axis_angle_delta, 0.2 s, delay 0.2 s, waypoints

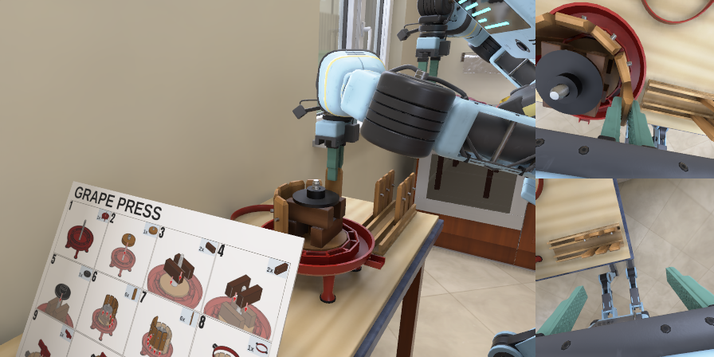R 412 -130 1175, 0 0 -100, 0 -100 0, 110. L 494 258 1008, 0 1 -100, 1 -100 -1, 11. Base. Camera 149 1008 1264, 55 -78 -31, -82 -57 -1

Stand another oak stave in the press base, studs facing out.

right position: 0.0 0.0 0.0
left position: 0.2 0.2 -1.0; rotation: -0.08 0.13 -0.99 0.1; gripper: 0.0
base: 0.0 0.0 0.0
